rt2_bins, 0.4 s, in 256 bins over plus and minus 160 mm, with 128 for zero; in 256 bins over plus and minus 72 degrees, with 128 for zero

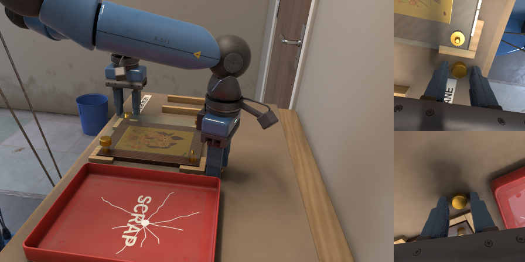R 623 -92 40, 0 0 -100, -27 -96 0, 35. L 370 121 40, 0 0 -100, -100 0 0, 35. Base. Camera 622 -622 401, -8 88 -47, 99 11 5

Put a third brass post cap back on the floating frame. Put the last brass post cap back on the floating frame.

0 128 128 123 128 128 128 208 128 128 123 128 128 128 220 128 128 128
